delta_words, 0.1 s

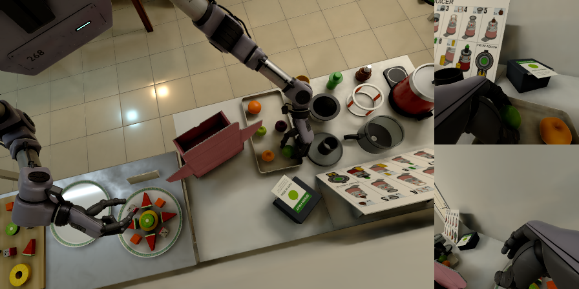R -337 691 30, 64 64 43, 56 0 -83, 31, tips 15 24 124, 22 69 125, 5 69 125, -11 40 66, -27 38 60. L 181 908 252, -47 77 -43, -68 0 73, 39, tips 15 -19 124, 23 -73 125, 5 -74 125, -11 -40 63, -27 -37 57. Base. Camera 938, -10 95 30, 99 10 0

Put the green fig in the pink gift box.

R tipaway 0 close 1t500500500i500500501m500500500r500500501l500500500 L right 1 up 2 close 16t501487498i499508499m500508498r500500498l500500499
